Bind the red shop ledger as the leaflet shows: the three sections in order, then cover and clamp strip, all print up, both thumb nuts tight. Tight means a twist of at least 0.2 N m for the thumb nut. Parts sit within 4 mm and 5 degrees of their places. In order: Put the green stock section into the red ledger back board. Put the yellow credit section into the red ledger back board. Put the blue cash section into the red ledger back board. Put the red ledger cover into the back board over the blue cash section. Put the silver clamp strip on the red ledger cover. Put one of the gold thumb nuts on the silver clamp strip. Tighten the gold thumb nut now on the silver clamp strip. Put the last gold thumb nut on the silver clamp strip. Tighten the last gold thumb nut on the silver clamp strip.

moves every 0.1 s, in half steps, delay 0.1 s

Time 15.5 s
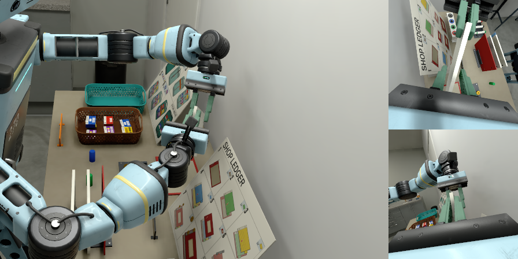C530 R515649529522483596598500478008e449668422 L520663543488582444402500522031e458639604

L506462527
R501502509504500508500 L503462551505496497540
R506510529511504524500 L488488578517490493540
R510520547515508538500 L479510600526484491540e478506604
R512520556516510543500 L475516614528480490540e468502609
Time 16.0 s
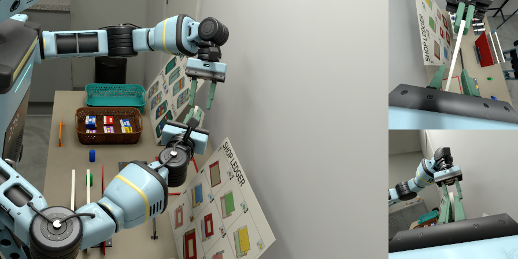C530 R516651533526481595596513476008e450670425 L519658557493587451401502516053e455637617

R512522556515510547500 L473516621529478488540
R510526555512510548500 L471518621531480489535
R512536556510512549500 L472526617533480489500
R514546557507512550500 L474542609531478489500
R512556556505512552500 L477564602531478489500e451516569
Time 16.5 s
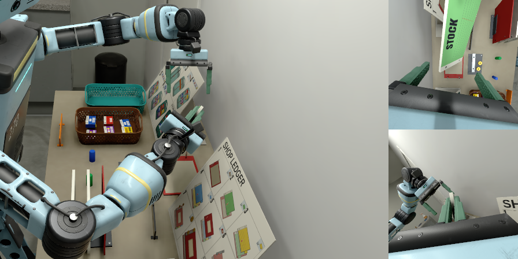C530 R519659548543487589578556471008e455672436 L511664589511597478401511498110e443639642

R512568554500514552500 L481586580526482491500e458524554
R511576552497516551500 L484602558523484493500
R509586545493516550500e516500549 L489612534519488493500
R507588538492516546500e512502548 L493612521516490495500
R505584531492514539500 L496606513514490496500
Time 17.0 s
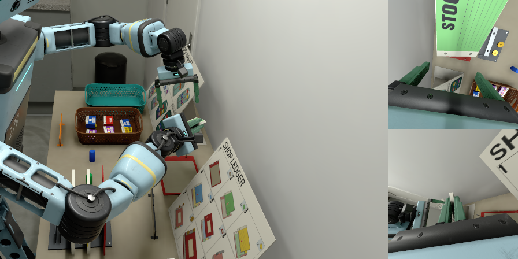C530 R522679563555514582538583460008e459672449 L507690606521598502403521486110e435649652

R505572525492512531500 L495592511510492495500
R503560518492510525500 L495574509508494496500
R500546513494510519500 L498558508507496498500
R501530509496506511500 L499538504505496497500
R500520506498504508500 L497522501
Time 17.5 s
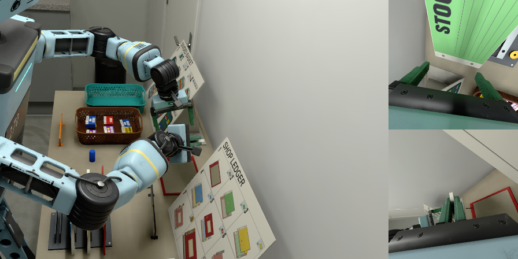C530 R523696568558533574512587451008e461672457 L506711609523596512405525482110e434656652

L499508502
L499502502502500501500
hold
L501500498
hold
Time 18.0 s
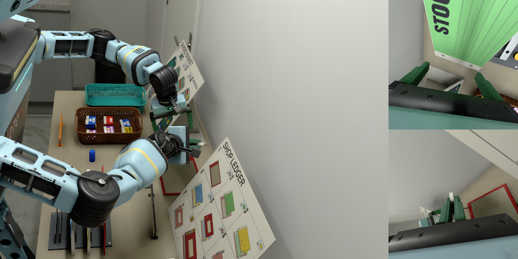C530 R523698569558535573510586450008e461672458 L505713609524596514405526481110e434657651

hold
hold
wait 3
R513508492502496501500
R526516485502492501500
R526516485
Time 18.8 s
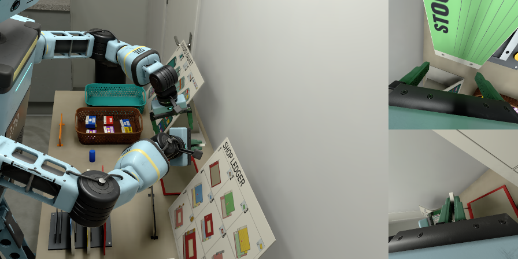C530 R526700567556535575512587451008e462670457 L505713609524596514405526481110e434657651

R515512492500498500500
R505506497
hold
hold
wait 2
R496502511
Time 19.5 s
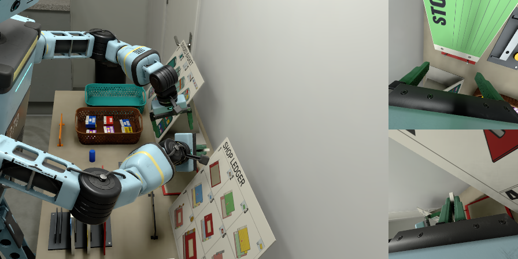C530 R528702566555535576512586451008e462669458 L506713609524596514405526481110e434657651

R493504523502498501500
R491504529
R494504527
R495506522
R498508514
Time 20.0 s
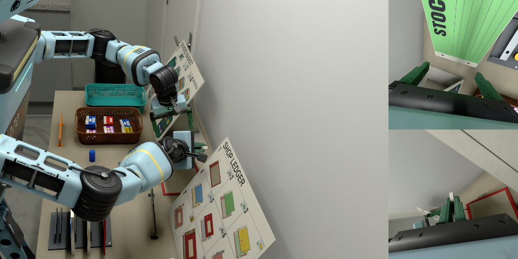C530 R526703572554535576513587451008e462671463 L505713609524596514405526481110e434657651

R500510506
R499510502
R497510501500500500500
R498512499
R500512500
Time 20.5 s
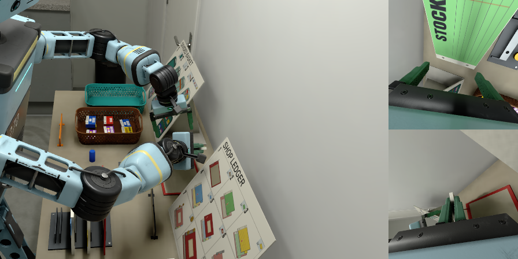C530 R526706574555535576512586451008e461673464 L505713609524596514405526481110e434657651

R500510500
R500506500
hold
hold
hold
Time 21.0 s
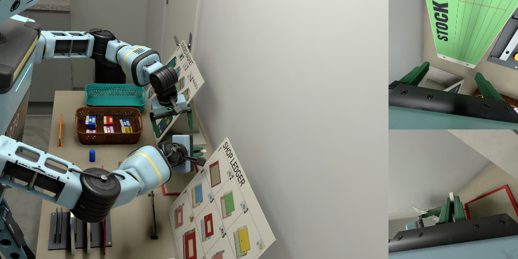C530 R526707574554535576512587452008e461674465 L505713609524596514405526481110e434657651

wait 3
R500496500
R500490500
R500486500
R500482500
R500480500
R501480496
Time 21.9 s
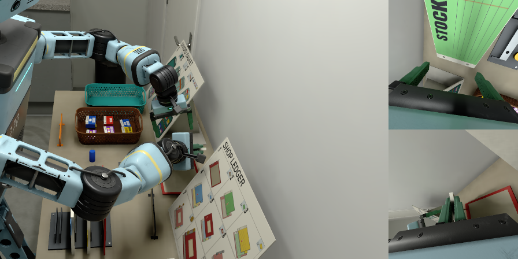C530 R526705574555535576513586451008e461672464 L506713609524596514405526481110e434657651

R504484480
R508490463
R508494463
R503494476
R501498490
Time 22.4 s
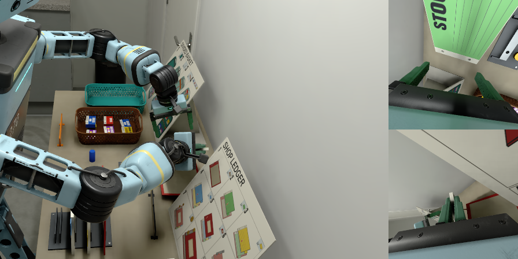C530 R527702567555535576513586451008e462669458 L506713609524596514405526481110e434657651

hold
hold
hold
hold
R500494481 L505500472500502500500
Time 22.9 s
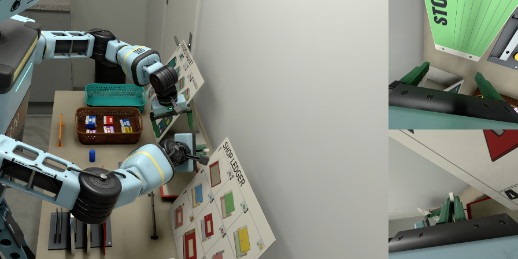C530 R528702566555535576513586451008e462669457 L506713609524596514405526481110e434657651

R499492462501502503500 L510502449500504500500
R501494456501504503500 L509502450e525498472
R499500464 L506502468500502500500
R499500477 L504500487
R500500487
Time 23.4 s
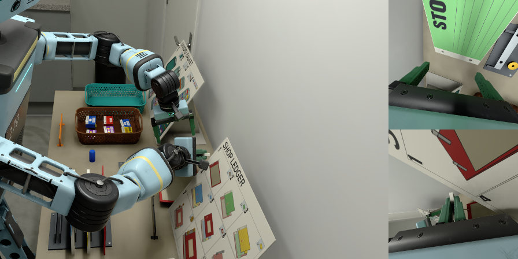C530 R528701557556536575511586450008e461668449 L508714599524596513405526484110e439657646

R500500494502502501500
hold
R498500499502500501500 L498500499
hold
hold
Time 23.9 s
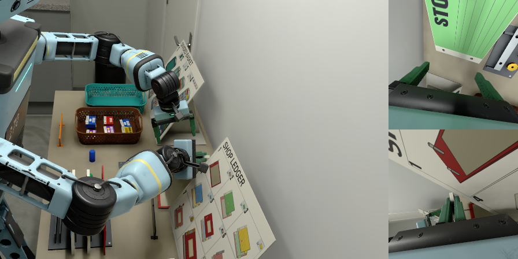C530 R528701556556535575511586451008e460668448 L507714599524596513405526484110e439657646

hold
R496504499500502500500
R492506498500504500500
R489510495502506501500
R489512495502508501500
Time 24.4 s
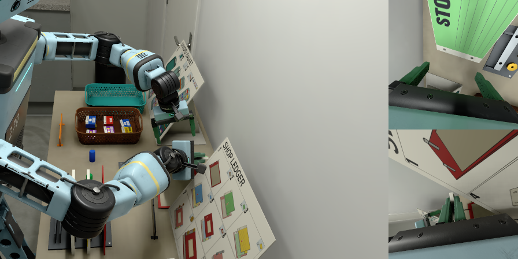C530 R526703556558536573510586450008e459672448 L507714599524596513405526484110e439657646

R491512495
R493510496502504501500
R494510498
R496512499500502500500
R498510499
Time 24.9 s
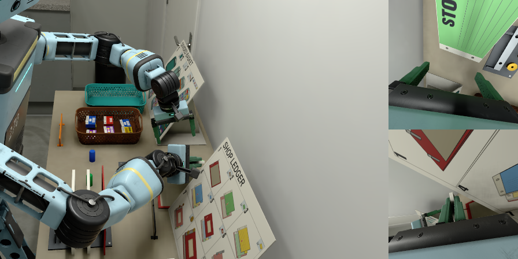C530 R524706555561535571508586450008e457677447 L507714599524596513405526484110e439657646

R500510500
R499506502
hold
hold
hold
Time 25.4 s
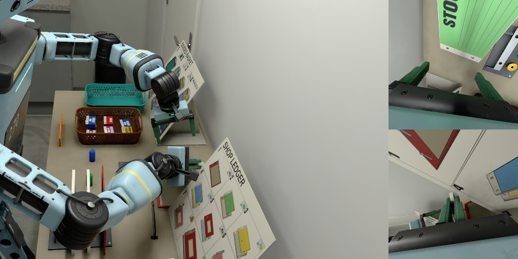C530 R524707555561535571507587451008e456678447 L507714599524596513405526484110e439657646

hold
R498502518500498500500
R498500535500496500500
R498498541498494499500
R498498539
R498498539498496499500
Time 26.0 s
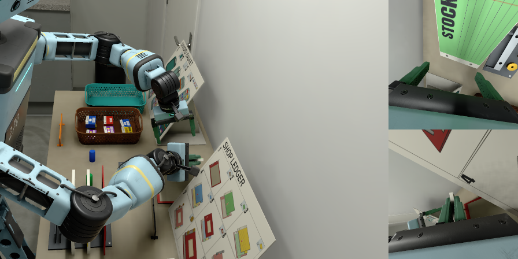C530 R524707563558535573509587451008e458677454 L507714599524596513405526484110e439657646

R496498539500496500500
R498498533500496500500
R497498529500496500500
R500498519
R499498510
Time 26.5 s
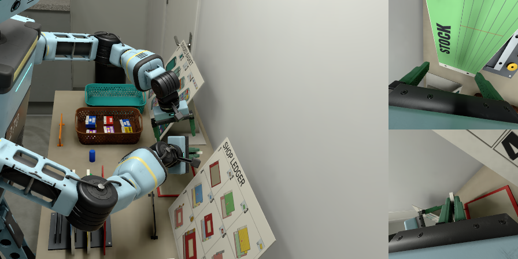C530 R523707571556535575511587451008e460676461 L507714599524596513405526484110e439657646

R499500504
hold
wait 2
R500502500
R500504500500500500540
R500504500500500500540
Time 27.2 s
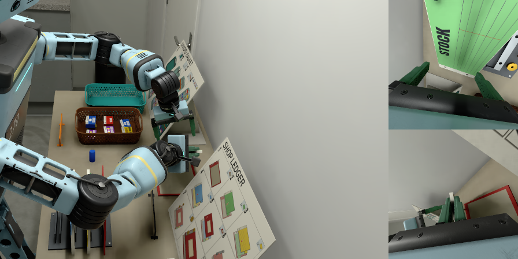C530 R523707571556535575511587451013e459677461 L507714599524596513405526484110e439657646

R499502502500500500540
R499500502500500500540
R500500500500500500540
R500500500500500500540
R501498498500500500539
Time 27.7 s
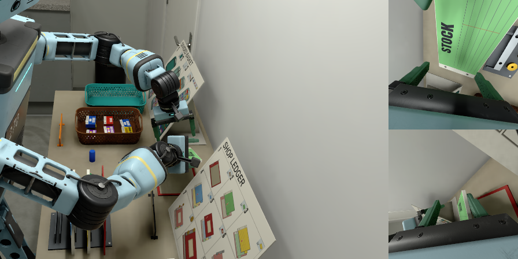C530 R523708572556535575511587451078e459677462 L507714599524596513405526484110e439657646

hold
hold
hold
R501502503496500499500
R501518503485508495500
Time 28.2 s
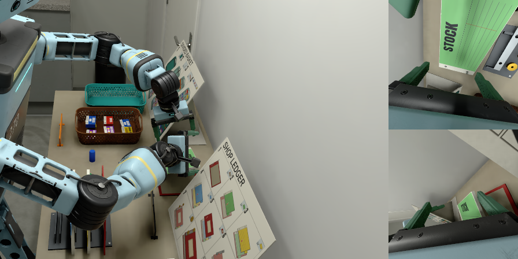C530 R523708572556536575511586450110e459676462 L507714599524596513405526484110e439657646

R501536504473514494500
R500546506468510496500
R501544504466504496500
R500544500466500496500
R499546497466500496500
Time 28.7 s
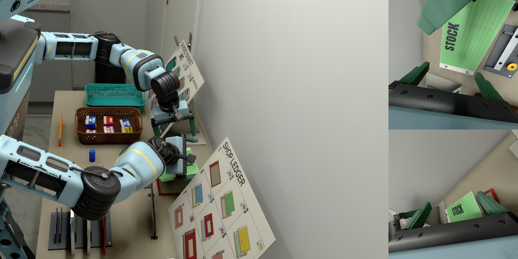C530 R523718573563550559511570429110e461674471 L507714599524596513405526484110e439657646

R501544498466500496500
R501542498468500496500
R502526486480500498500
R501504477496500499500
R502460482512500502500
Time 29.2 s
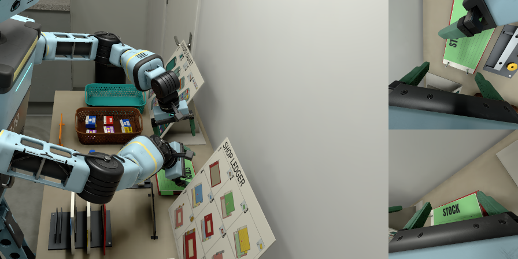C530 R524728571565561546513550414110e461672476 L507714600524596513405526484110e439657646

R495420494526500504460
R485400493538500506460
R474402483546500506460 L495496494497502501460
R465402464550496501460 L475470459486518506460
R461400450548490494469 L452440420471534512460
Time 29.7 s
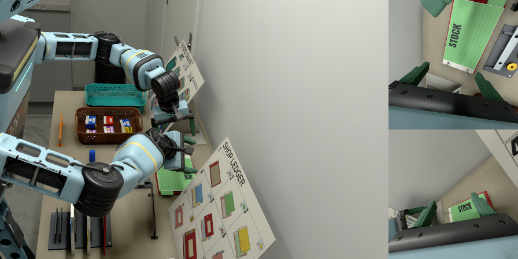C530 R520705567562547563511574434068e461671456 L506713598523597510404525485102e438657647

R471392445536480478500 L438428403466540515460
R486386450523472459500 L435434400470540516466
R497390449512468447500 L433446398474534515500
R501402444510468442500 L430460394477528514500e520496475
R501420437506472441500 L426474393483522514500
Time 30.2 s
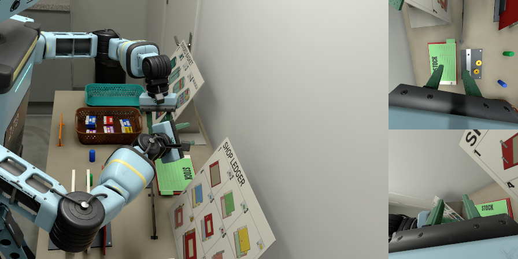C530 R515676552553510584548578460044e454670433 L490696571509597478402512513046e441654644

R499440435503476442500 L425484391490514513500
R501456435501478444500 L426492393496504511500
R501466435501480444500 L428494396503496509500
R499470435501482444500 L429494398510488507500
R497476430498486445500e479516481 L430494401517480505500e545476397
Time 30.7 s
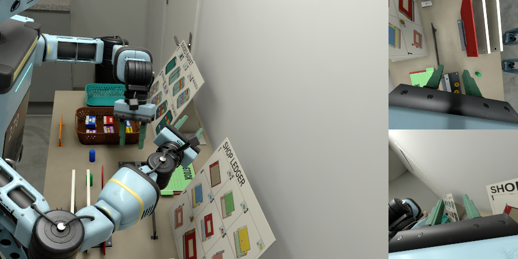C530 R515661534532484593588541476044e446675424 L470693542498596473402503518046e451655626

R491484414497490449500e472506468 L430498401522472503500
R485492395495492456500 L434502404524466503500
R478508388492498472500 L439508412525466501500
R478516397490504484500 L449512428521468500500
R483514426492506493500 L464514449515476500500
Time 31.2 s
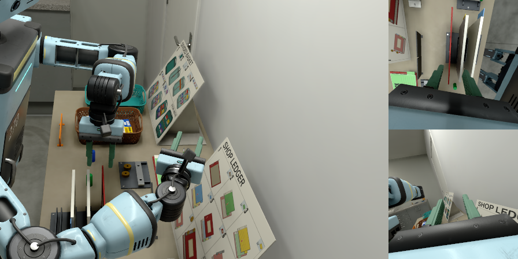C530 R511660507520480596598503481044e435674410 L453693516500600494400500491046e459648593

R491508455495504496500 L479510473508484500500
R495506482 L493504489504492499500
R499502496498500499500 L499502497
hold
hold
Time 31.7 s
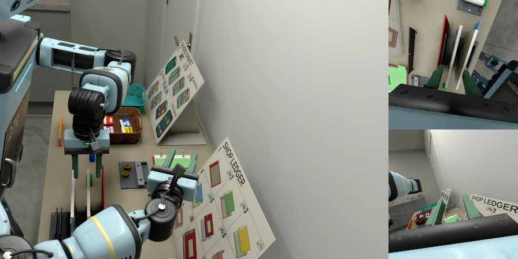C530 R509662499521483596598499478044e431673406 L449695510501600500402501481046e459648586

hold
L503538503499500502484
L505574506
L505578506
L503560503
